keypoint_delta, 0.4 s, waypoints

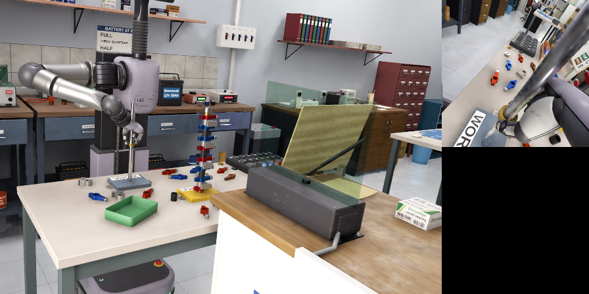R -301 412 1486, -17 93 34, 89 0 45, 14, tips 13 20 104, 13 56 105, 6 38 53, -8 36 47. Base. Camera 586, 3 26 97, 100 -10 0

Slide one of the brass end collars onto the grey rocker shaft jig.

R500601501513501505488501493t501508498i501492498m500500500r500500500 B500500500
